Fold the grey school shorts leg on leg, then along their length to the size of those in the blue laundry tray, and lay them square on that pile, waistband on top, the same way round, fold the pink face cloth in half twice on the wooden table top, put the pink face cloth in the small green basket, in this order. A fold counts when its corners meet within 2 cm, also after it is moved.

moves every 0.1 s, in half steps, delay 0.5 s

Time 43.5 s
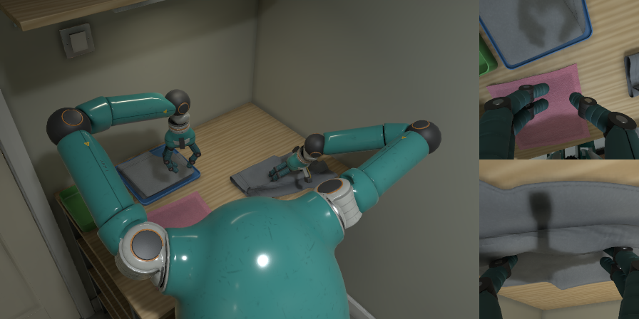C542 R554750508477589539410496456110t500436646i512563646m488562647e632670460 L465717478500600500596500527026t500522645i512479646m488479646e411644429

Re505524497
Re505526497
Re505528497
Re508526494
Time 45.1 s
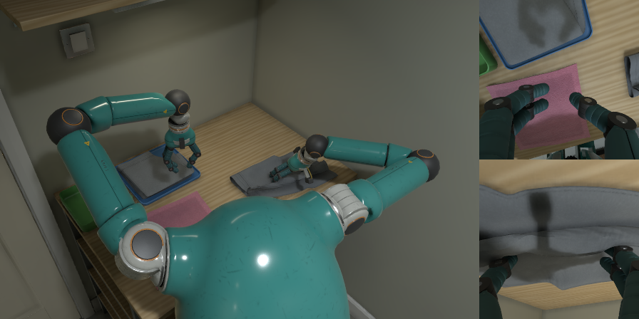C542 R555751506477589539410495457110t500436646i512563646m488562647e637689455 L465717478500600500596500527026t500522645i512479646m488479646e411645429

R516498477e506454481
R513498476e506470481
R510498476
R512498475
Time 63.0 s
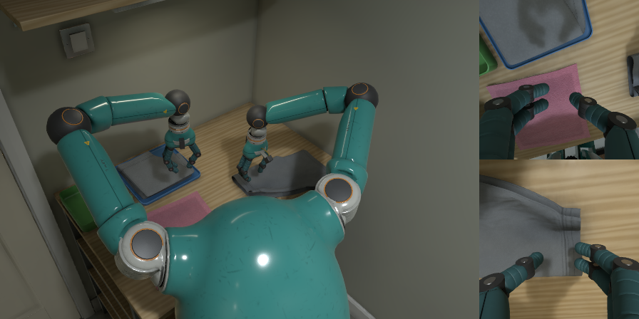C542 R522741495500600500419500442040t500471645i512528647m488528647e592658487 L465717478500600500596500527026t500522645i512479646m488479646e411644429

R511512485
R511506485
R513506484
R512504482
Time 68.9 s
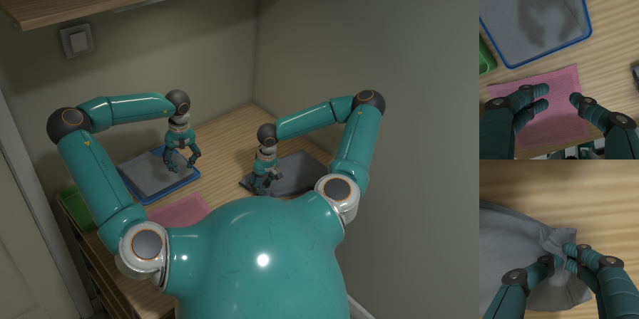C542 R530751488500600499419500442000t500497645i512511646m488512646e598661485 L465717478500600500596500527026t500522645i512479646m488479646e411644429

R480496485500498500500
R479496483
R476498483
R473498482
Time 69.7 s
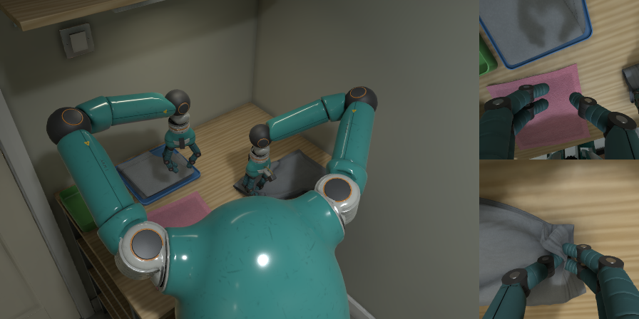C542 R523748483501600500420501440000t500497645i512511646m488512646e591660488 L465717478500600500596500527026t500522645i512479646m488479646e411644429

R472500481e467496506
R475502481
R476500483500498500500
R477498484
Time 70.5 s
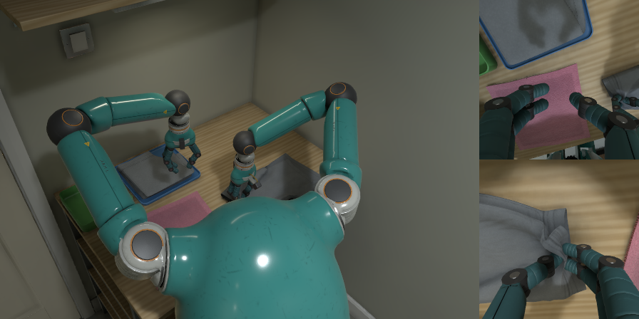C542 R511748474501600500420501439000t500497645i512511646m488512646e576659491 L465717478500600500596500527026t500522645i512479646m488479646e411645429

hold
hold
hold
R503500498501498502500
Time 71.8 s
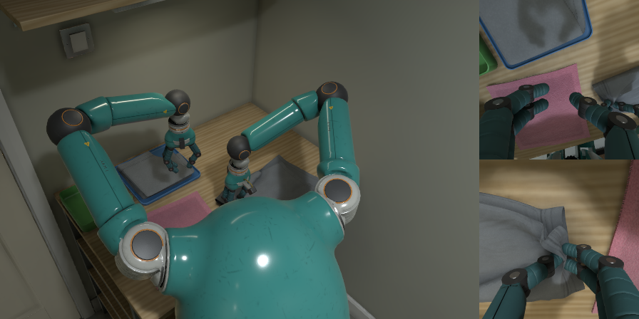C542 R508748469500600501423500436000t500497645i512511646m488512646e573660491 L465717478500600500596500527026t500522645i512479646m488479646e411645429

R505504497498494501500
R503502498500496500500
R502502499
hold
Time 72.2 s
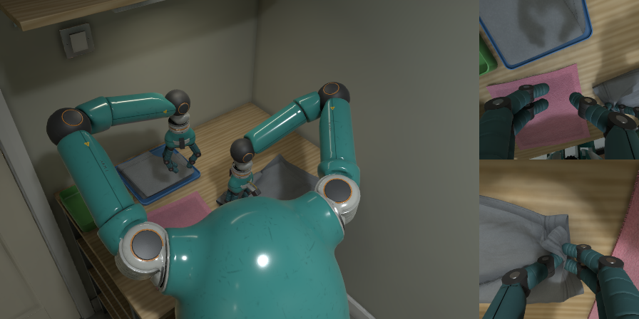C542 R511749467500600501429500430000t500497645i512511646m488512646e574660491 L465717478500600500596500527026t500522645i512479646m488479646e411645429

hold
hold
R505500497
R510500493
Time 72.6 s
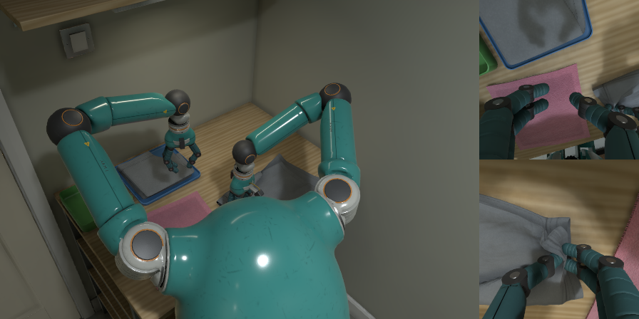C542 R512750466499600500431500427000t500497645i512511646m488512646e575661491 L465717478500600500596500527026t500522645i512479646m488479646e411645429

R513502491
R513504491
R510502493499500498500
R507502495
hold
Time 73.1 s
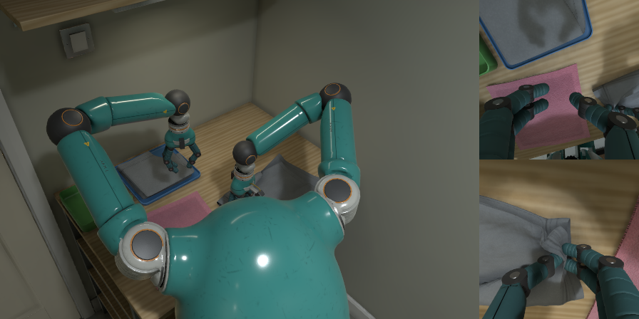C542 R512750466499600500431500427000t500497645i512511646m488512646e575661491 L465717478500600500596500527026t500522645i512479646m488479646e411645429

hold
hold
R500502500
R500506500
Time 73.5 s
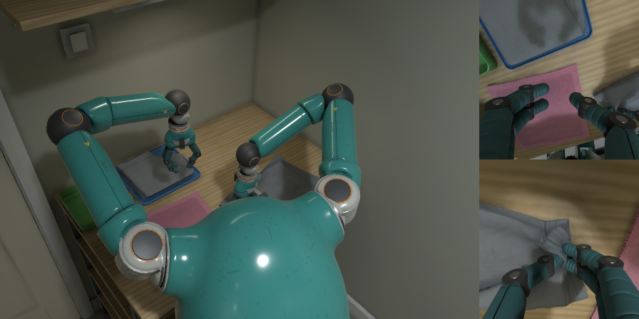C542 R515750464500600500431500427000t500497645i512511646m488512646e577661491 L465717478500600500596500527026t500522645i512479646m488479646e411645429

R500506500
R500504500
R500504500
hold
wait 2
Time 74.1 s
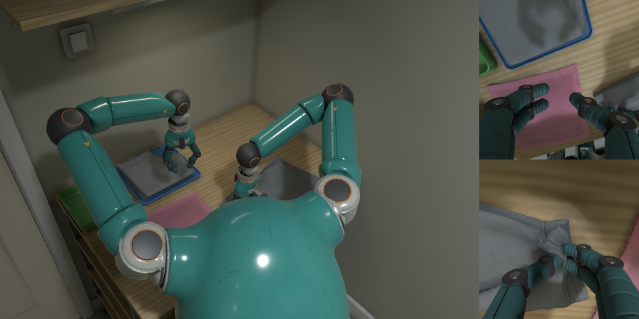C542 R515751464500600500431500427000t500497645i512511646m488512646e577661491 L465717478500600500596500527026t500522645i512479646m488479646e411645429

hold
hold
R502502499
hold
R500502500
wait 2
Rt500518488i500485493m500484493
R504502502t500499497i500499498m500499498
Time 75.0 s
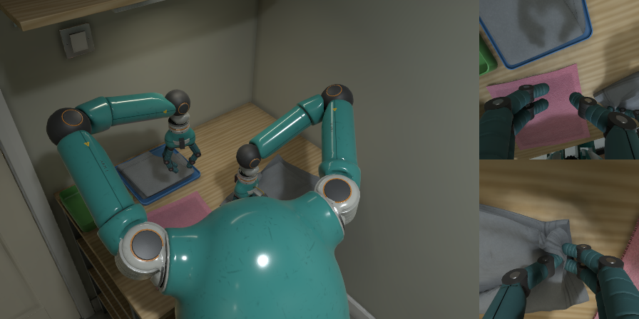C542 R515752464500600500431500427000t500497645i512511646m488512646e577662491 L465717478500600500596500527026t500522645i512479646m488479646e411645429

R505502504t500480500i500516500m500515500
R505502504t500474501i500522501m500522501
R503502505t500471501i500524501m500523501
R502500503t500482501i500516500m500518500
R502500503t500490500i500505500
R503500505t500495500m500501500
R503502505t500499500i500499500m500499500
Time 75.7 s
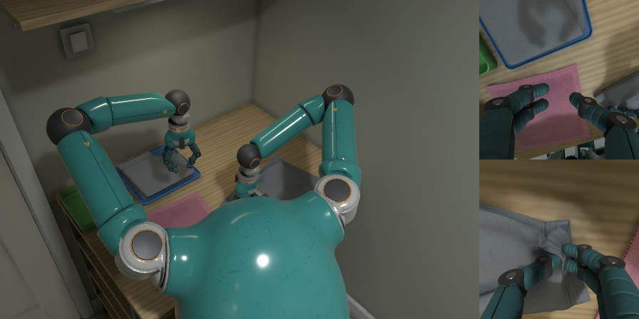C542 R516752464500600500431500427012t500488644i512517646m488517646e578662491 L465717478500600500596500527026t500522645i512479646m488479646e411645429

R504502502t500508499i500495500m500493500
R504502502t500516497i500490499m500489499
R503502505t500520495i500487497m500485497
R503502505t500513497i500490498m500489498
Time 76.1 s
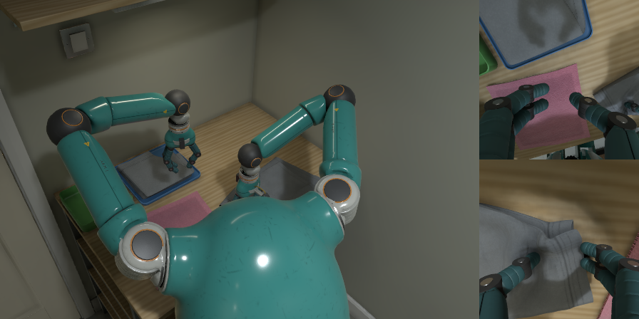C542 R516752465500600500431500427054t500465645i512535646m488538646e579662491 L465717478500600500596500527026t500522645i512479646m488479646e411645429

R503504505t500505500
R504504502t500500502i500498501m500498501
R505502504t500498502i500500501m500500501
R505504504t500497502i500500501m500500501
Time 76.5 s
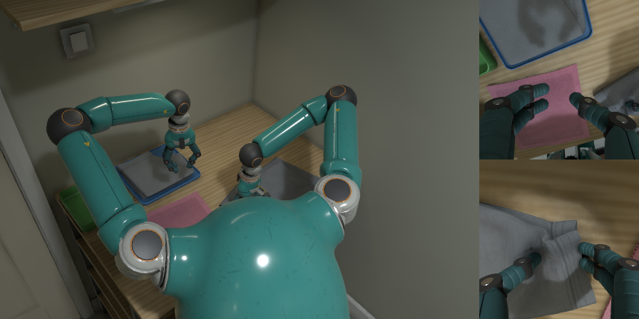C542 R517752466500600500431500427038t500474644i512529646m488530646e580662491 L465717478500600500596500527026t500522645i512479646m488479646e411645429

R503504505i500500501
Rt500496502i500500501m500500501
R502504503
hold
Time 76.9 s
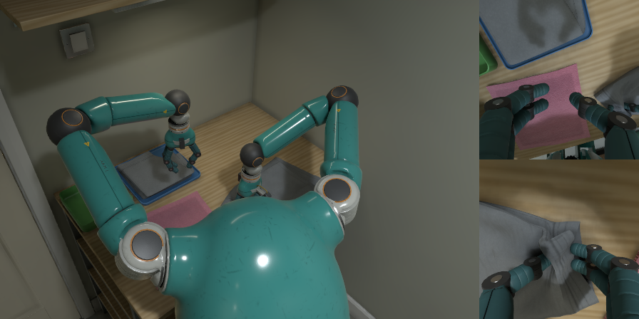C542 R518753467500600500431500427022t500483643i512522645m488523645e581662491 L465717478500600500596500527026t500522645i512479646m488479646e411645429

R503504501
hold
R501504502
hold
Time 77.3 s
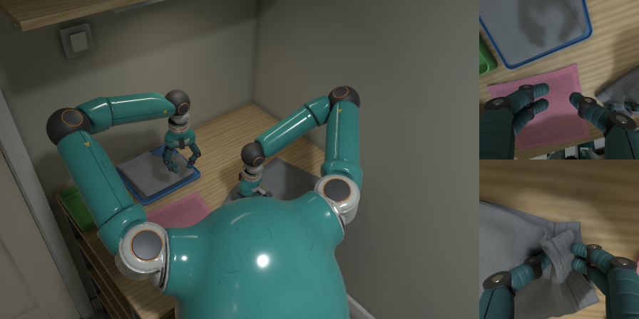C542 R518753467500600500431500427024t500482644i512523646m488524646e582662491 L465717478500600500596500527026t500522645i512479646m488479646e411645429

hold
R500500500t500495501i500501500m500501500
R501500502t500489502i500506501m500506501
Rt500484501i500512500m500511500
R503502501t500484501i500513500m500512500
R503502501t500485501m500510500
R502502503t500489500m500505500
Rt500491500m500502500
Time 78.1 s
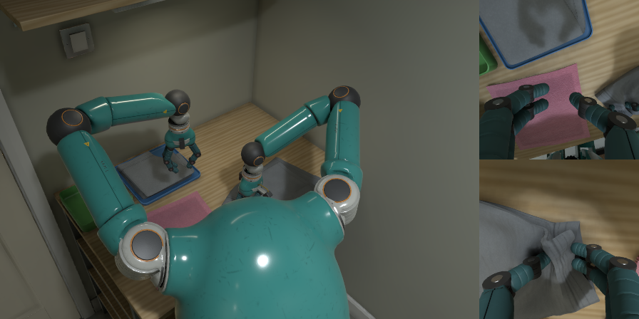C542 R519752467500600500431500427029t500478645i512524646m488525646e582662491 L465717478500600500596500527026t500522645i512479646m488479646e411645429

Rt500493500
R501502502
R504502502t500498500i500499500m500499500
Rt500506500i500496500m500496500
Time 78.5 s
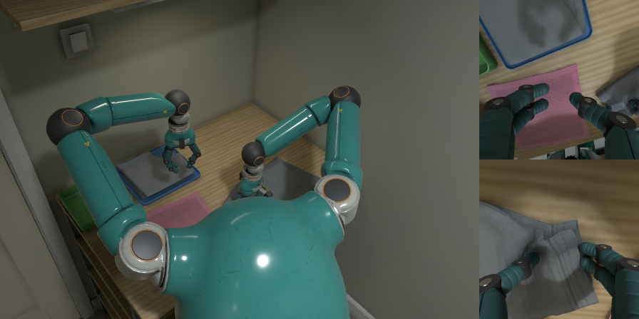C542 R519752468500600500431500427057t500463645i512536646m488537647e583662490 L465717478500600500596500527026t500522645i512479646m488479646e411645429

R501500502t500512499i500492499m500492499
Rt500515498i500490498m500489498
Rt500511499i500492499m500492499
R500502500i500495500m500494500
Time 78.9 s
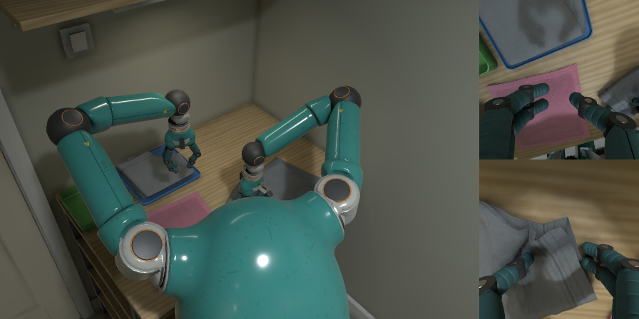C542 R519753468500600500431500427062t500458645i512537646m488537647e583662490 L465717478500600500596500527026t500522645i512479646m488479646e411645429

Ri500497501
Rt500500501
hold
hold
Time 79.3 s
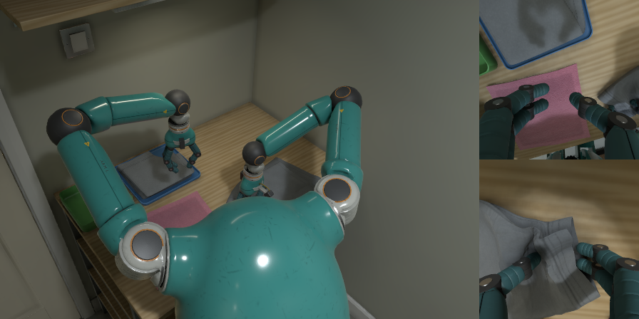C542 R519752468500600500431500427039t500471644i512528645m488528645e583662490 L465717478500600500596500527026t500522645i512479646m488479646e411645429

hold
R500492500t500499501
R499480498m500500501
R499470498
R498462497
R495458493t500497500i500505501m500505500
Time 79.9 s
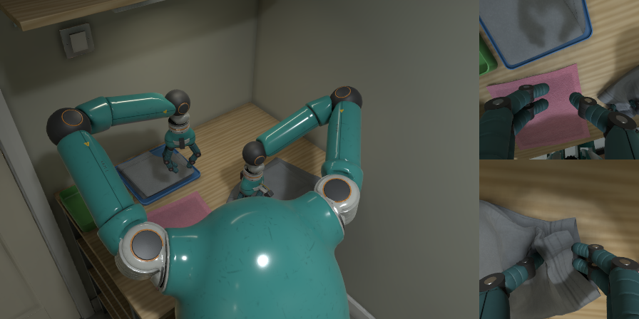C542 R519752468500600500431500427036t500472645i512525646m488525646e583662490 L465717478500600500596500527026t500522645i512479646m488479646e411645429

R490454490t500491500i500512501m500511500
R489454488t500491500
R485452486i500508500e489470491
R484456484e486466490
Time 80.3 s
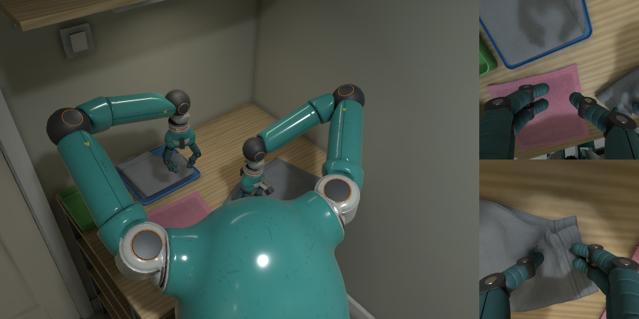C542 R519746468500600500431500427037t500471646i512525646m488526647e585659489 L465717478500600500596500527026t500522645i512479646m488479646e411645429

R483460483e485472493
R481466484m500501500
R483470485
R486478487
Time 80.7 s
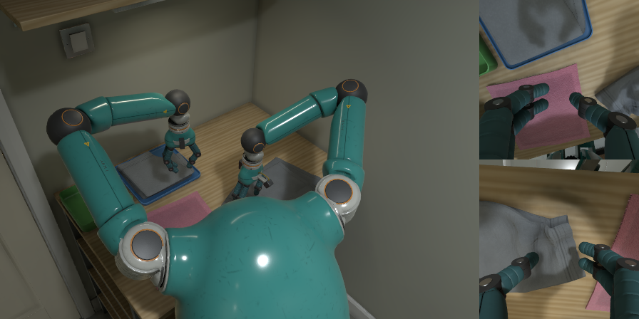C542 R517736465500600500431500427055t500463646i512536647m488535647e584653487 L465717478500600500596500527026t500522645i512479646m488479646e411645429

R489484491
hold
hold
hold
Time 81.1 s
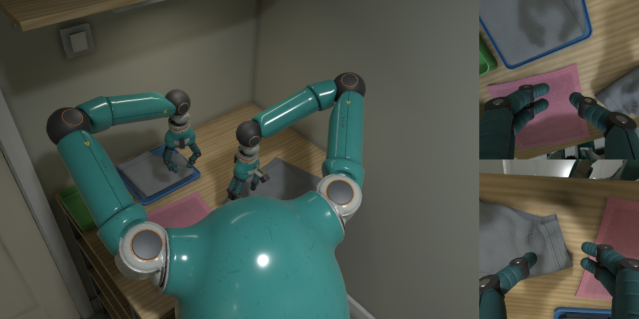C542 R513728461500600500431500427057t500462646i512537647m488536647e580648486 L465717478500600500596500527026t500522645i512479646m488479646e411645429

R504508502500498500500t500505500i500495500m500495500
R506516505502496499500
R507524507503494498500t500505500i500495500m500495500
R509528506503492498500t500506499i500495499m500495499
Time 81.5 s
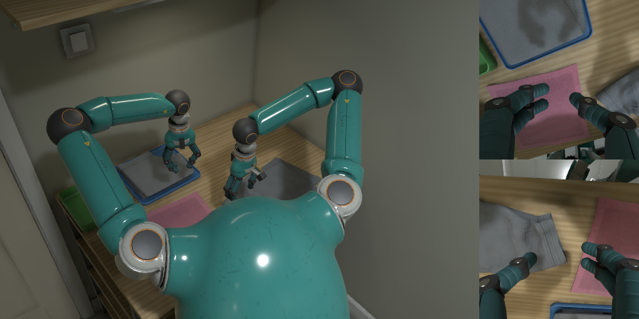C542 R512726460500600500432500427057t500462646i512537647m488537647e579647486 L465717478500600500596500527026t500522645i512479646m488479646e411645429

R509534506503490498500t500501500i500499500m500499500
R509538506505490497500i500499500
R509538506505490497500
R506538505506490498500e487512506
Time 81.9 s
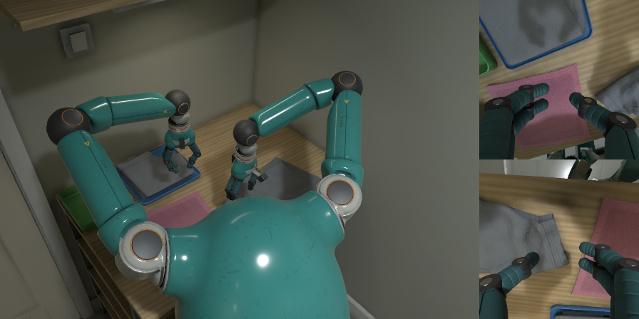C542 R513729461501600501433502425049t500466646i512533647m488532647e579649486 L465717478500600500596500527026t500522645i512479646m488479646e411645429

R505540504505490497500
R504536502505488497500
R501532502505488497500
R500530500505490497500
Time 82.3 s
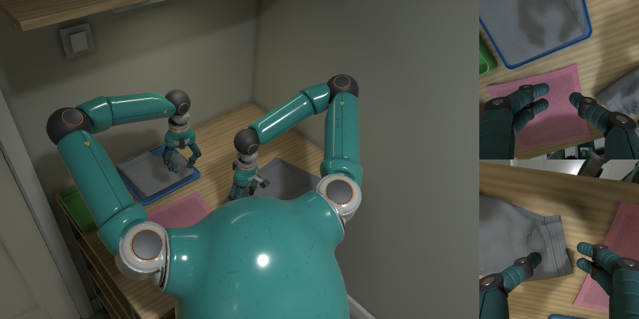C542 R515737463503600504439505421046t500468645i512531647m488531647e577653488 L465717478500600500596500527026t500522645i512479646m488479646e411645429

R500526500503492498500
R500520500503492498500
R500514500503492498500
R500510500
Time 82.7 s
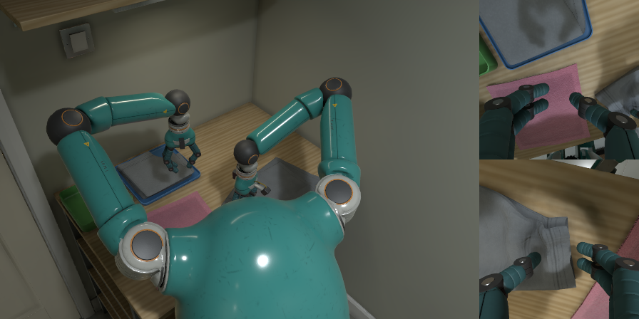C542 R516745463505600509447510416046t500468646i512531647m488531647e573656490 L465717478500600500596500527026t500522645i512479646m488479646e411645429

R500506500
hold
hold
hold
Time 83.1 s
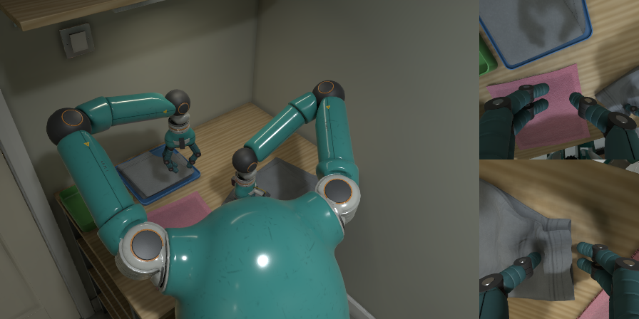C542 R516750464506599511452513413046t500468646i512531647m488531647e570659491 L465717478500600500596500527026t500522645i512479646m488479646e411645429

R501504502
R502508503
R501508502
R500506500
R500506500
R500506500
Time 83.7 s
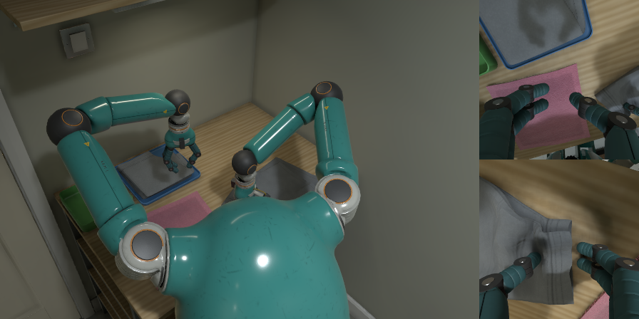C542 R516751464506599512453513413046t500468646i512531647m488531647e569660491 L465717478500600500596500527026t500522645i512479646m488479646e411645429

Ri500501500
hold
R501504502
hold
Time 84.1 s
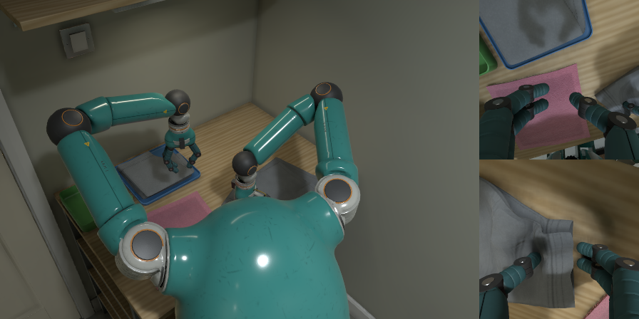C542 R516752464506599512453513413045t500468646i512530646m488531646e569661492 L465717478500600500596500527026t500522645i512479646m488479646e411645429

Ri500502501
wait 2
R502504503t500505500i500496500m500496500
R503506505i500495500
R505506507t500505500i500495500
R506506508t500505500i500496500m500496500
R506504508t500505500i500496500m500496500
R506504508502500499500t500505500i500496500
R506506508t500505500i500496500m500496500
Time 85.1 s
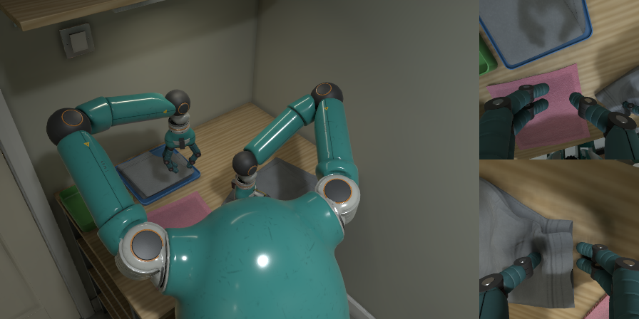C542 R516752464506599511452513413043t500470646i512530646m488529646e570661492 L465717478500600500596500527026t500522645i512479646m488479646e411645429

R506504508t500505500i500496501m500496501
R506504508t500505500i500496501
R506506508t500505500i500496500m500496500
R506506508t500505500i500495500m500495500
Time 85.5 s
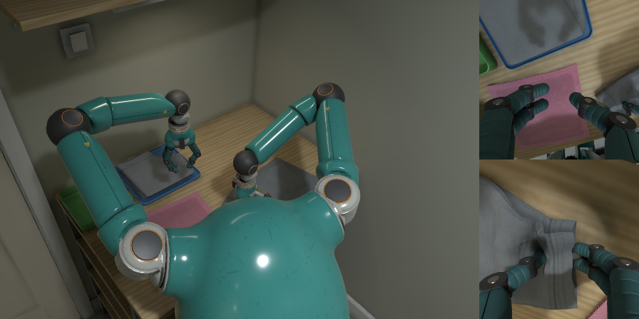C542 R517752465506599511452513413032t500476646i512525646m488525646e571661492 L465717478500600500596500527026t500522645i512479646m488479646e411645429

R507506510502500499500t500505500i500494500m500495500
R507506510t500506500m500495500
R506506508t500506500i500495500m500495500
Rt500506500i500494500m500495500
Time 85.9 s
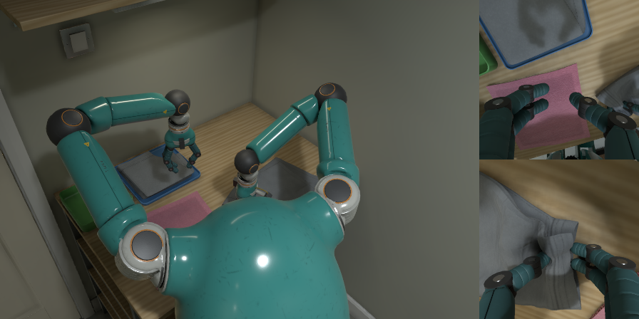C542 R517752466506599512453513413024t500481646i512522647m488523647e573661492 L465717478500600500596500527026t500522645i512479646m488479646e411645429

Rt500506500m500494500
Rt500507499i500494499
Rt500502499i500493499m500493499
Ri500493499m500493499
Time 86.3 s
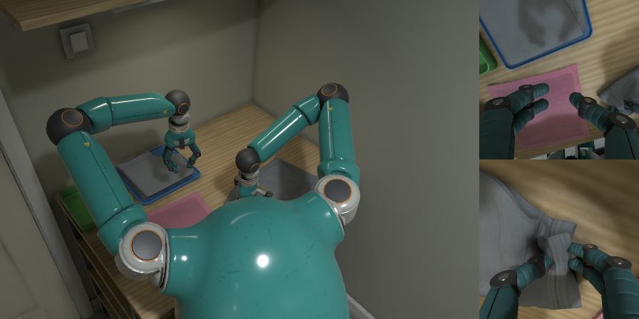C542 R518752468506599512453513413016t500485646i512519647m488519647e574661491 L465717478500600500596500527026t500522645i512479646m488479646e411645429

Ri500493499m500493499
Ri500493499m500493499
Ri500493499m500493499
Ri500493499m500492499
